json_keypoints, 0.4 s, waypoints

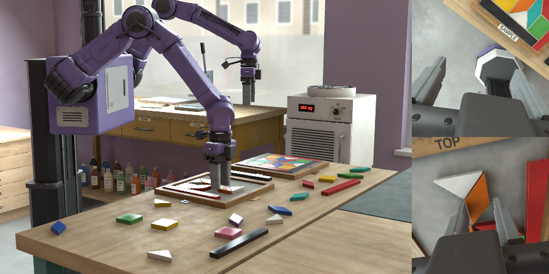R 523 -210 37, 0 0 -100, -42 -91 0, 38. L 530 294 224, 0 0 -100, 0 -100 0, 94. Base. Camera 832 -1747 445, -22 96 -17, 98 22 -1
{"right": {"points": [522.6, -210.4, 156.7, 534.9, -184.2, 36.7, 510.9, -236.6, 36.6]}, "left": {"points": [530.1, 294.4, 343.6, 530.0, 237.4, 223.6, 530.0, 351.4, 223.6]}, "base": [0.0, 0.0, 0.000]}

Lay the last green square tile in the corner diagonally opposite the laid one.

{"right": {"points": [472.6, -291.0, 181.0, 489.6, -251.6, 61.1, 455.9, -329.7, 60.8]}, "left": {"points": [529.5, 294.3, 343.9, 529.5, 237.3, 223.9, 529.5, 351.3, 223.9]}, "base": [0.2, 0.0, 0.000]}
